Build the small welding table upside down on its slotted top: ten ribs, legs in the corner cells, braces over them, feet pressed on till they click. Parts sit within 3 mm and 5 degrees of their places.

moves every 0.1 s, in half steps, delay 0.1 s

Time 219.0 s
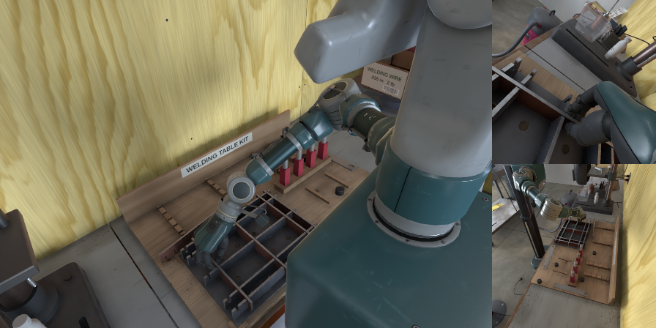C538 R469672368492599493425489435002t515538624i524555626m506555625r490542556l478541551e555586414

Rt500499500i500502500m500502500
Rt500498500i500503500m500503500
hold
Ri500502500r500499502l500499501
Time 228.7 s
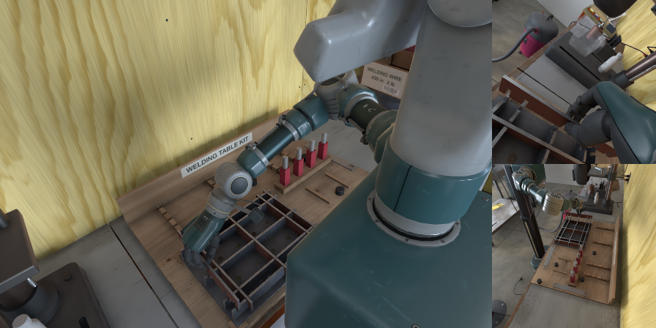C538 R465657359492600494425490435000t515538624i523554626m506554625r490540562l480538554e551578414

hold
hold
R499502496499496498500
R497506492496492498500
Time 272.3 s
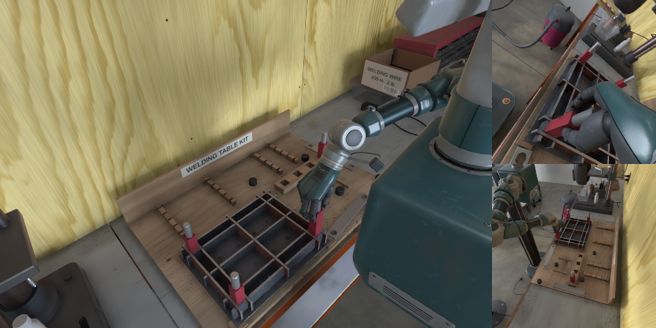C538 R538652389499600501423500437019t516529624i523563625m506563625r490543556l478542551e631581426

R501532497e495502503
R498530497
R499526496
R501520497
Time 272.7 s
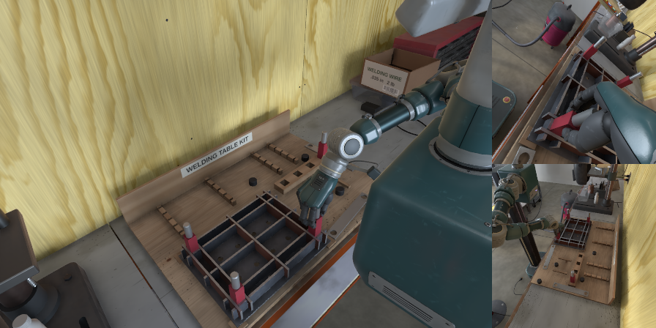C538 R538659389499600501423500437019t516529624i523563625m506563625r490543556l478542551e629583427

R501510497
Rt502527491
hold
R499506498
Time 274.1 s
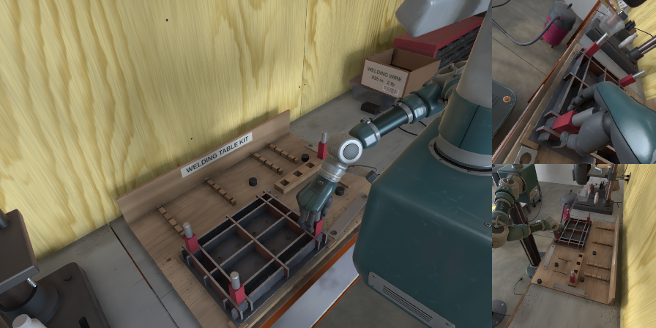C538 R538661389499600501423500437034t516521624i523570625m506571625r490542558l478541552e628583427

R501486497t499496500i501505500m500505500l501499505
R501466497t500491500i501510500m500510500r500498503l500499504
R499446496t500490500i500510500m500510500r500498503l500499504
R499432496500502500500i500507500r500499503
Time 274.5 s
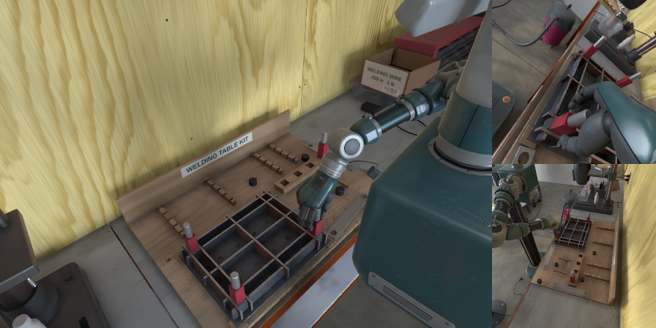C538 R538655389499600501422500437052t515514624i524580625m506580625r490539563l478539558e630581426

R501426502500510500500m500503500l501500501
R503424512500522500500r500501501
R508432531500532500500r500501501
R514446551500536500500r500501501
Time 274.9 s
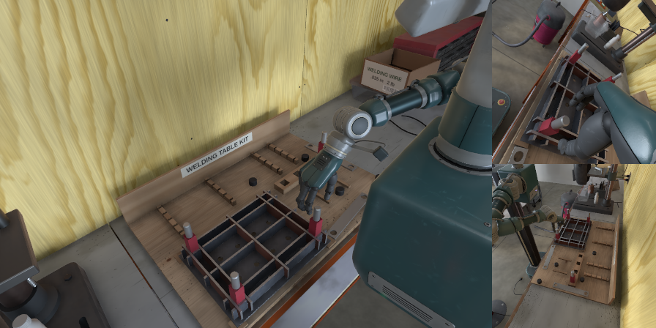C538 R539640392498600501416499446058t515510624i524583625m506583625r490540565l479539559e635577424

R520462566500536500500
R522476577499536498500
R523490581500536500500
R523500581500536500500
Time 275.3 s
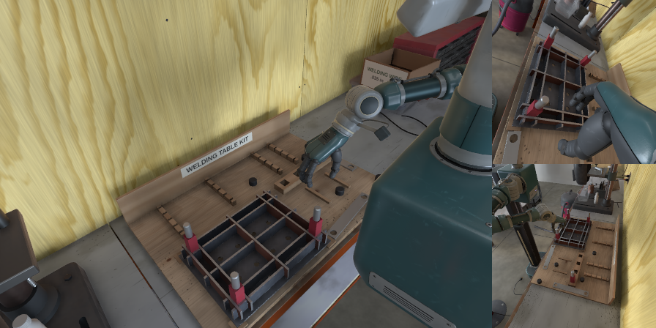C538 R544633409499600501404499474058t515510624i524583625m506583625r490540566l479539559e647573415

R524504580502536499500
R524504580502536499500
R524506580502536499500
R521506579500536500500
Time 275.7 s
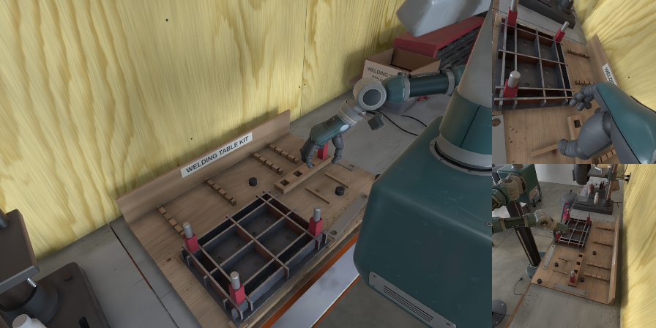C538 R549634427499600501400499500058t515510624i524583625m506583625r490540566l479539559e652572411

R521504579500536500500
R524504580502536499500
R524506580502536499500
R524506580502536499500
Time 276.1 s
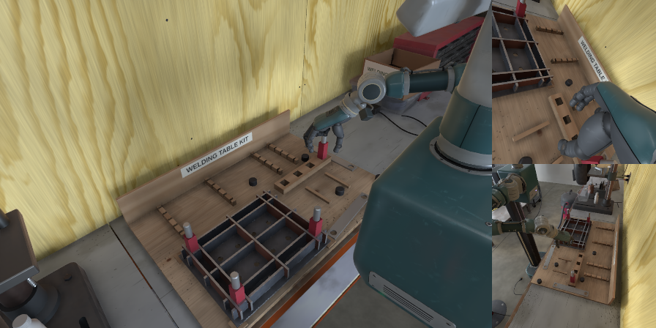C538 R554635443500600501403500524058t515510624i524583625m506583625r490540566l479539559e652572410

R521504579500534500500
R521504579501534502500
R524504580503536501500
R524504580502536499500
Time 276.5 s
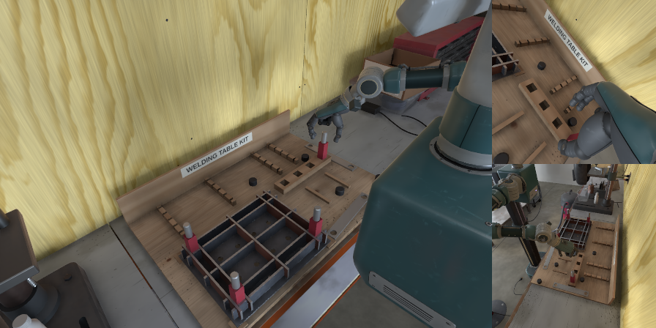C538 R558637461499600500412499548058t515510624i524583625m506583625r490540566l479539559e651572411

R523506578502536499500
R522508577502536499500
R519512562500532500500
R512520540500524500500
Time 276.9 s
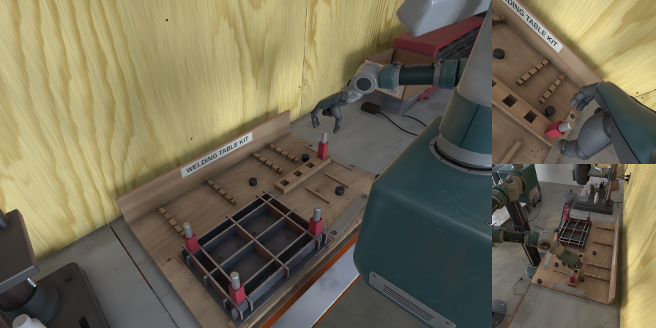C538 R564639480500600500430500572058t515510624i524583625m506583625r490540566l479539559e647573415

R507520517502514499500
R502510503
hold
hold
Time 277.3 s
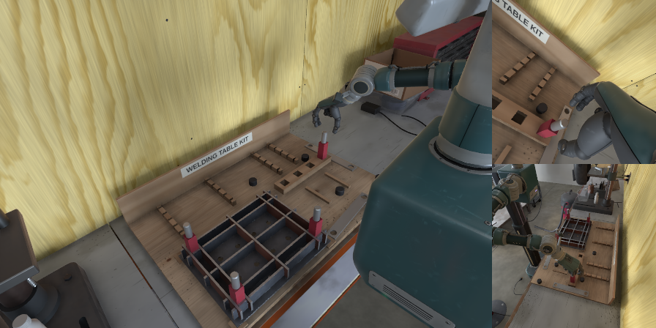C538 R565642483500600500435500576058t515510624i524583625m506583625r490540566l479539559e645574417

hold
hold
hold
R499496496
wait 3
R497516495501502502500t500505500i500495500m500495500
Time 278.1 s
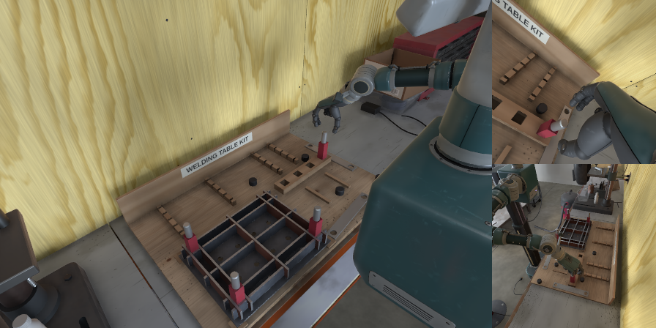C538 R564642483500600500435500576058t515510624i524583625m506583625r490540566l479539559e645574416

R495534496
R495550496501502502500t500505500i500495500m500495500
R498556497t500504500i500495500m500495500
R499558496t500504500i500495500m500495500
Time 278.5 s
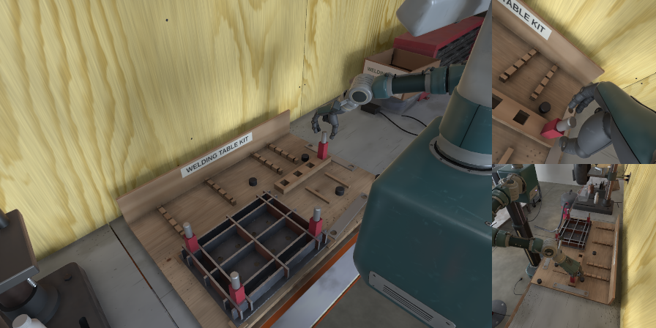C538 R564650483499600501436499577047t515515624i524578625m506578625r490540566l479539559e644575418

R499552496t500504500i500495500m500495500
R499540496t500504500i500495500m500495500
R502528496t500504500i500495500m500495500
R499514496t500504500i500495500m500495500
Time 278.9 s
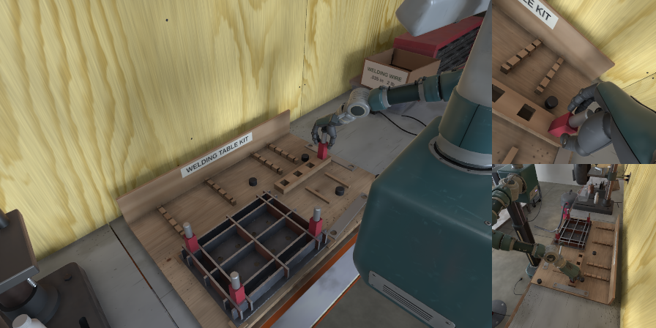C538 R564660483499600501436499577036t515520624i524571625m506571625r490540566l479539559e642578419

Rt500504500i500495500m500495500
R499498496t500505500i500495500m500495500
Rt500505500i500495500m500495500
Rt500505500i500494500m500495500
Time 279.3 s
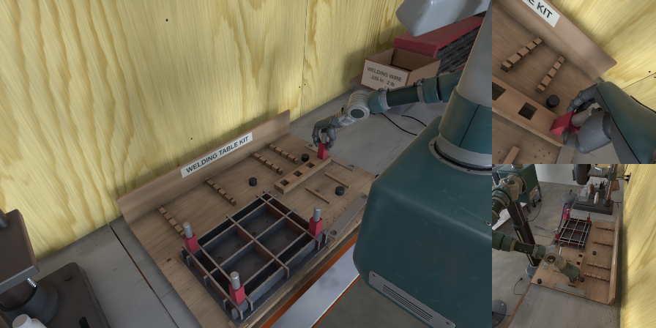C538 R564661483499600501436498577024t515525625i524565626m506565625r490540566l479539559e641578420

Rt500501500i500499500m500499500
Rt500511497i499495498m500496498r500500499l500500499
Rt502521493i498491496m500491495r500500497l500500497
Rt502527490i498487495m499488494l501500497
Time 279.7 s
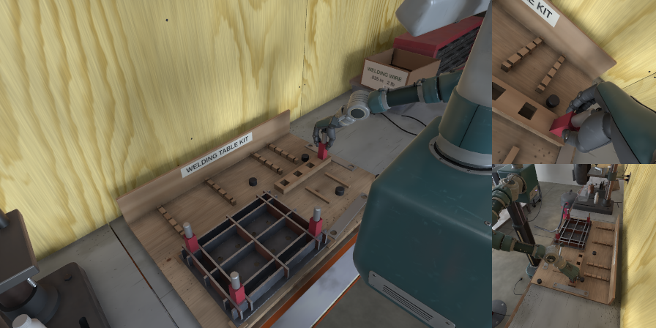C538 R564661483499600501436499577020t515528624i524563625m507563625r490540564l479539558e641578420

Rr500500497
R499494498i498486496m499487495r500500497l501501497
R499476498
R498454497r500500497l500500498
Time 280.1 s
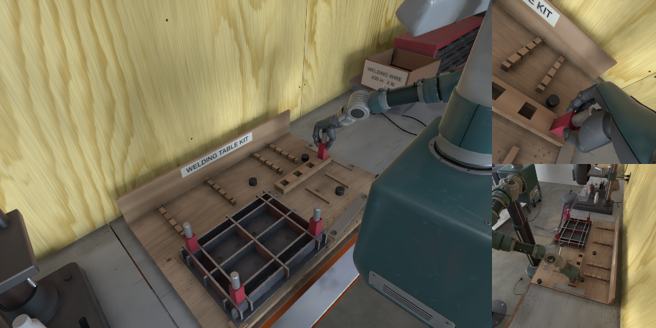C538 R564660483499600501436499577019t515529624i524563626m506563625r490540561l479540555e641578420

R498436494i498486495r500501497l500500498
R493430490
R470442469
R445464446t503526491r500501498l500501499
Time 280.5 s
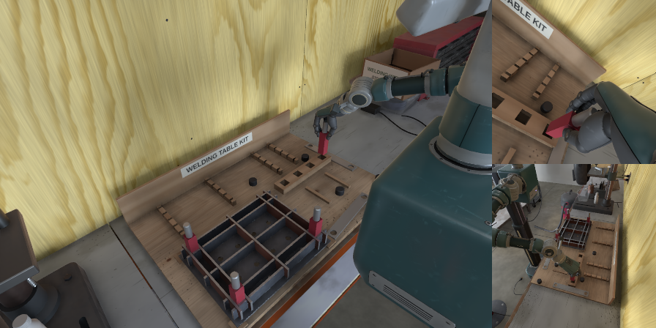C538 R563648482499600501436498577019t515529624i524563625m506563625r490541558l479540553e644576418

R429482429
R424490426
R424494426r499501499l500501499
R427496426
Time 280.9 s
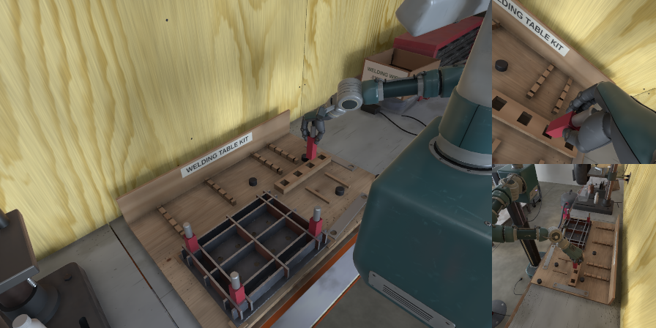C538 R548645467499600501436498577019t515528624i524562625m506563625r490542556l478541552e641577420

R426496424e457512529
R426494424e451510530
R425492427500498500500
R426496424
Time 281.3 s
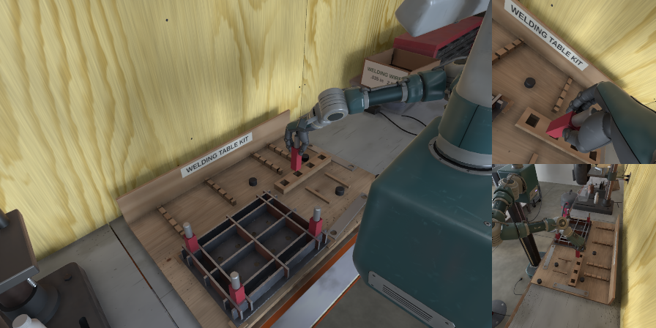C538 R532644452499600501436498577019t515528624i524562625m506563625r490542556l478542551e632580426

R426496424
R427494426
R428494428e420520524
R433498432e420516520
